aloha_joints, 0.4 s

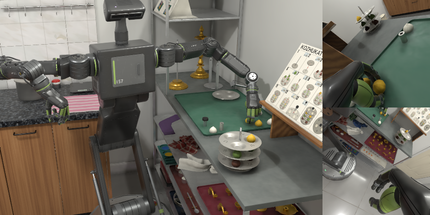R joints 74 100 -61 122 118 -84 -50, 277 -378 224, -7 -22 -97, 26 94 -23, 18, tips 15 31 124, 23 63 126, 6 63 125, -10 40 66, -21 39 60. L joints 85 108 -118 79 146 -48 -90, 250 609 24, 3 -2 -100, -88 48 -3, 34, tips 15 -21 124, 24 -70 125, 6 -71 125, -10 -40 66, -21 -39 59. Torso joints 458. Base. Camera 1650 -538 800, -84 38 -37, 42 91 -1
[1.491, 1.890, -2.053, 1.381, 2.540, -0.846, -1.564, 0.36, 0.015, -0.021, 0.124, 0.024, -0.070, 0.125, 0.006, -0.071, 0.125, -0.010, -0.040, 0.066, -0.021, -0.039, 0.059, 1.286, 1.747, -1.065, 2.131, 2.059, -1.475, -0.879, 0.18, 0.015, 0.031, 0.124, 0.023, 0.063, 0.126, 0.006, 0.063, 0.125, -0.010, 0.040, 0.066, -0.021, 0.039, 0.060, 0.458, 0.000, 0.000, 0.000]

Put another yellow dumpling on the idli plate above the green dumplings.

[1.494, 1.887, -2.061, 1.379, 2.545, -0.841, -1.569, 0.16, 0.016, -0.025, 0.123, 0.024, -0.065, 0.125, 0.006, -0.066, 0.125, -0.010, -0.040, 0.066, -0.021, -0.039, 0.059, 1.286, 1.747, -1.065, 2.131, 2.059, -1.475, -0.878, 0.18, 0.015, 0.032, 0.124, 0.023, 0.063, 0.126, 0.006, 0.063, 0.125, -0.010, 0.041, 0.066, -0.021, 0.039, 0.060, 0.458, 0.000, 0.000, 0.000]
